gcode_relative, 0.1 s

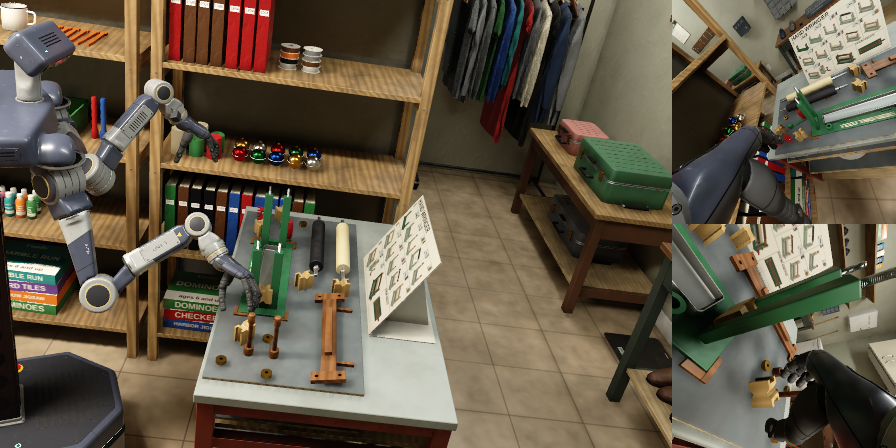R 486 -476 90, -15 -51 -85, 87 -47 13, 60, tips 15 9 124, 21 84 125, 4 84 125, -12 85 121, -27 87 109. L 484 15 300, 0 0 -100, -100 0 0, 96, tips 15 12 123, 21 -106 124, 4 -106 125, -13 -107 122, -28 -104 102. Base. Camera 11 -1828 1114, 42 78 -46, 90 -40 14

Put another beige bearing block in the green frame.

T1 G91 G1 X5.1 Y-7.7 Z-0.1 A0.4 B-1.0 C-3.8 S59.9
